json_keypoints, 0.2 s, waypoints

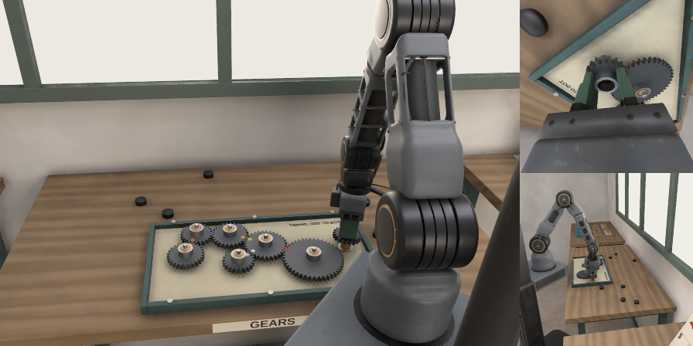R 266 -235 69, -3 8 -100, -41 91 8, 32. Base. Camera -56 577 710, 50 -70 -51, -81 -59 2
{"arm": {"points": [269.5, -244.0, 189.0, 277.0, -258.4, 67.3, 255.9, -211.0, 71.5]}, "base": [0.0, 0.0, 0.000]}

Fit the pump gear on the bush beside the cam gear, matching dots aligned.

{"arm": {"points": [265.7, -236.3, 187.3, 269.4, -242.5, 67.1, 261.3, -224.3, 67.6]}}
